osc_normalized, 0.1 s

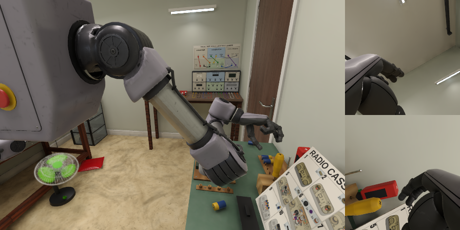R 297 -637 247, -55 -42 -72, 25 -91 34, 59, tips 15 10 124, 24 84 125, 5 84 125, -11 40 67, -27 37 60. L 311 269 381, 98 -14 -16, -17 -4 -98, 96, tips 15 12 123, 26 -105 124, 5 -106 125, -16 -106 122, -40 -102 103. Base. Camera -323 -376 590, 92 15 -35, 15 -99 -4

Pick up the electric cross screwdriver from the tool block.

[0.000, 0.000, 0.000, 0.000, 0.000, 0.000, -0.22, 0.000, 0.000, 0.000, 0.000, 0.000, 0.000, 0.000, 0.000, 0.000, 0.000, 0.000, 0.000, 0.000, 0.000, 0.000, 0.000, 0.000, 0.000, 0.000, 0.000, 0.000, -1.00, 0.000, 0.000, 0.000, 0.000, 0.000, 0.000, 0.000, 0.000, 0.000, 0.000, 0.000, 0.000, 0.000, 0.000, 0.000, 0.000, 0.000, 0.000]
